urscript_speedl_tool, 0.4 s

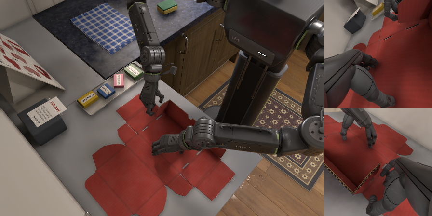R 2 811 566, 33 94 -10, -50 8 -86, 29, tips 13 11 91, 13 69 92, 5 36 62, -8 34 55, -18 33 50. L 43 827 402, -3 100 0, 98 3 -21, 77, tips 14 4 103, 17 -85 105, 3 -85 106, -10 -86 102, -24 -85 87. Base. Camera 841, 2 82 57, 100 -2 0

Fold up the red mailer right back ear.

speedl(in_tool([-0.034, 0.041, -0.029, 0.06, -0.21, -0.57]), a=5) # right
rq_move(174) # right
set_thumb([-0.001, -0.004, -0.001]) # right
set_index([0.000, 0.002, 0.000]) # right
set_middle([0.000, 0.002, 0.002]) # right
set_ring([0.000, 0.000, 0.000]) # right
set_little([0.000, 0.000, 0.000]) # right
speedl(in_tool([0.000, 0.000, 0.000, 0.00, 0.00, 0.00]), a=5) # left
rq_move(20) # left
set_thumb([0.000, 0.000, 0.000]) # left
set_index([0.000, 0.000, 0.000]) # left
set_middle([0.002, 0.000, -0.002]) # left
set_ring([0.000, 0.000, 0.000]) # left
set_little([0.000, 0.000, 0.000]) # left
set_base([0.000, 0.000, 0.000])
